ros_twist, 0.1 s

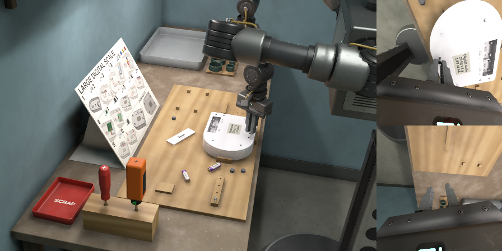R 443 -291 200, 4 -13 -99, 94 33 0, 30. L 354 60 90, 0 0 -100, 86 -51 0, 8. Base. Camera 311 1420 936, 16 -83 -53, -98 -21 5

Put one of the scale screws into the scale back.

right_twist: {linear: {x: 0.000, y: 0.000, z: 0.000}, angular: {x: 0.00, y: 0.00, z: 0.00}}
right_gripper: {position: 0.030}
left_twist: {linear: {x: -0.003, y: 0.005, z: -0.016}, angular: {x: 0.00, y: 0.00, z: 0.00}}
left_gripper: {position: 0.000}
cmd_vel: {linear: {x: 0.000, y: 0.000}, angular: {z: 0.00}}
